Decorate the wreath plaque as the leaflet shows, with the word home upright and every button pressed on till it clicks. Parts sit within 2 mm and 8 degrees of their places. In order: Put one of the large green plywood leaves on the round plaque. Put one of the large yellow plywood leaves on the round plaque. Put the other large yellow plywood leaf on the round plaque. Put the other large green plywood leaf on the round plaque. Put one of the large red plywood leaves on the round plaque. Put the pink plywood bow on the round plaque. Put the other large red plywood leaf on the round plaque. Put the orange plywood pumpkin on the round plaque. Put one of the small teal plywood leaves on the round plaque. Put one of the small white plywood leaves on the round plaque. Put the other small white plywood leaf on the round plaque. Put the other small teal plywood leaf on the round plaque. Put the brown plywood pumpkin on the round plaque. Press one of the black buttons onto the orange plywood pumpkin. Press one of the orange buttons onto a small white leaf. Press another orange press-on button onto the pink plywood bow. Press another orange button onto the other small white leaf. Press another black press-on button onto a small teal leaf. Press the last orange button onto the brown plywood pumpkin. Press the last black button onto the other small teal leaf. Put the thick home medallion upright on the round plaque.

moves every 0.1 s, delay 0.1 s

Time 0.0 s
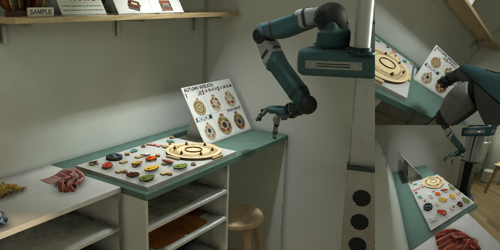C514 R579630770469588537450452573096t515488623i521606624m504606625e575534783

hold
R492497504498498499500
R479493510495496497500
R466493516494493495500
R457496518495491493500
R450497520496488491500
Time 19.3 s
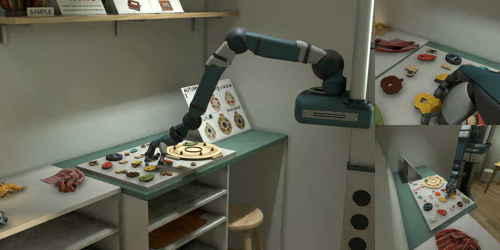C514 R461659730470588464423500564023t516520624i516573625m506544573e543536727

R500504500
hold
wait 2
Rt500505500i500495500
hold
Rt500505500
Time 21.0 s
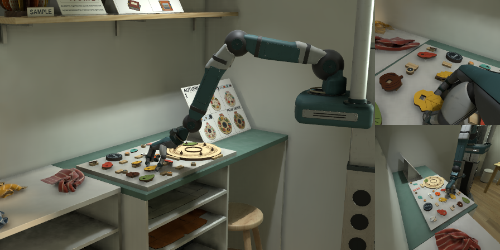C514 R461661730470588464423500564020t515523624i515571625m506544570e543538727

R500500500501499499500
R499500500503496497500
R498500500505493496500
R497499499508490494500
R497499499509488493500
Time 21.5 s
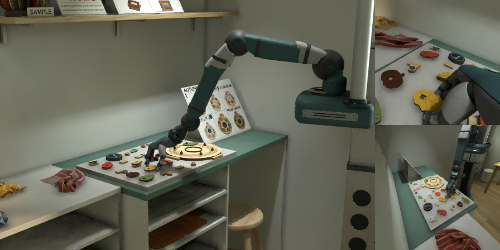C514 R461661730476591467419500559020t516522624i515570625m506544569e543538727

R496499499511486493500
R496499499512483493500
R496499498514481493500
R496500497515479494500
R497500497516477496500
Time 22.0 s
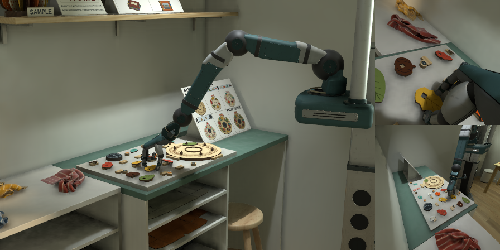C514 R460661730495599485405500532020t516522624i515570625m506544569e543538726

R497500497516476497500
R498500497517476498500
R498500497517476499500
R499500497517477501500
R500501497516478502500
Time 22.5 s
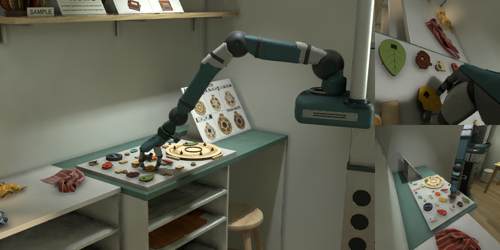C514 R458661730499599515401500490020t516522624i515570625m506544569e542539724

R502501497515481503500
R502501498514483504500
R502501498513485504500
R502502497512486504500
R502502497510489504500
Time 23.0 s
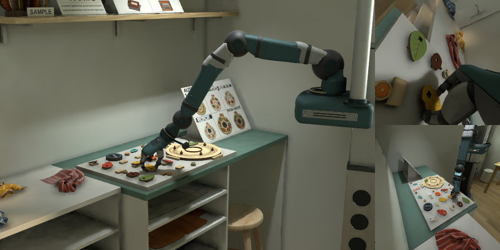C514 R458661730484591537409500459020t516522624i514571625m506544569e542538722

R502501498508492504500
R502500499505495502500
R501497500
R500492500500500500500
R500488500
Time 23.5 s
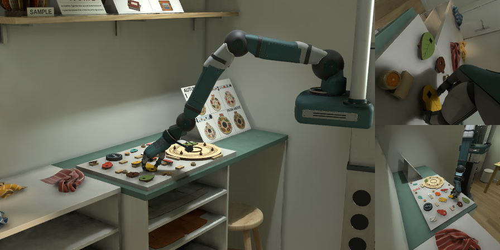C514 R459660729475587544414501449020t515523624i515571625m506544569e542538721

R500487500
R500488500
R500493500
hold
hold
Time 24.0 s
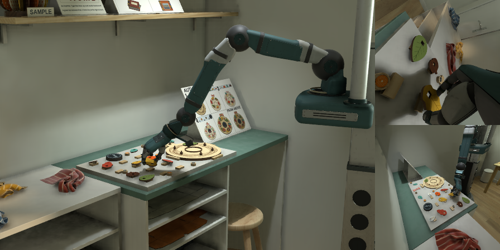C514 R459655729475587543414500450020t515522624i515571625m506544569e543533721

R502499508499502500500
R506499518499505500500
R510498534498508499500
R514498546497511499500
R517497554496514499500
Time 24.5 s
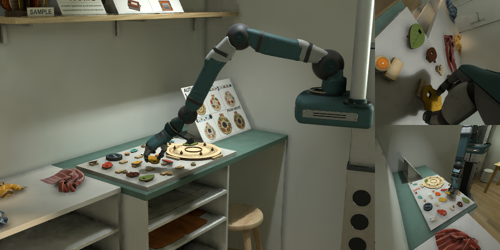C514 R462654739480588543410500457020t515522624i515571625m506544569e544532724

R518497557496515499500
R518497559496515499500
R519498559496515499500
R519497559496515500500
R519497559496515500500
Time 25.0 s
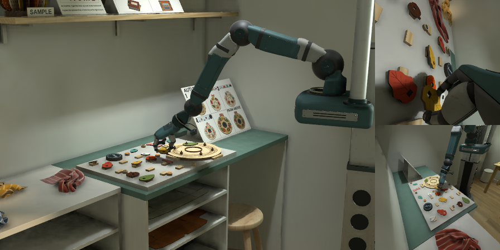C514 R471653768492591540402499482020t515522624i515571625m506544569e548530739

R520497559496515500500
R519497558497514500500
R518500552497513500500
R515503544497511500500
R510506527
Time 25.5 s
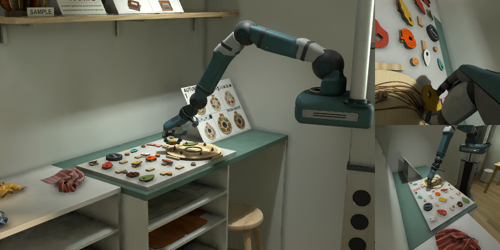C514 R480653796501594534400499508020t515522624i515571625m506544569e553531753

R504506511500502500500
R501504502
hold
hold
hold
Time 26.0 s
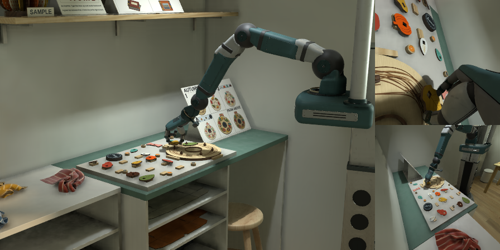C514 R481655800503594533401499511020t515522624i515571625m506544569e554533757

R501501499500500501500
R502502499501500501500
R502504499501500501500
R502505499
R501505499
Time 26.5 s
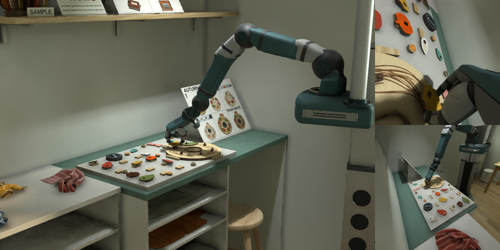C514 R482656800501594534401497511020t515522624i515571625m506544569e554534757

R500504500
hold
R499501501
R499501501
R499502501
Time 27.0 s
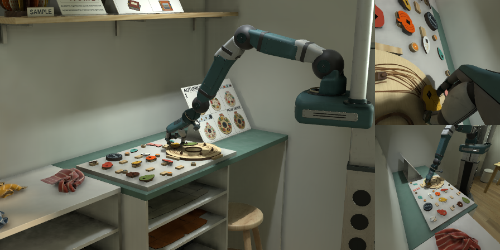C514 R482657800501594534401497511020t515522624i515571625m506544569e554535757

R500502500
R500502500
hold
hold
R500500500
R500498500
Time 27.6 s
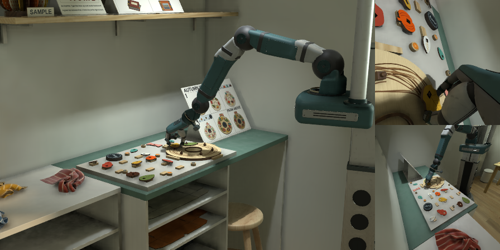C514 R482658800501594534401497511020t515522624i515571625m506544569e554536757

R500498499500501501500
R501499498
R501501499
hold
R499501501
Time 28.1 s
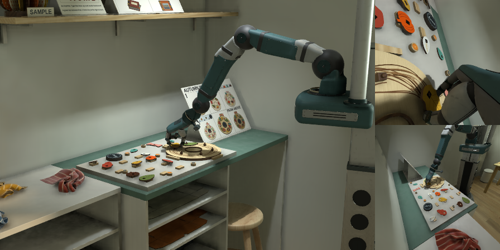C514 R482657800501594534401497512020t515522624i515571625m506544569e554535757

R499501501
R499502501
hold
R500502500
hold
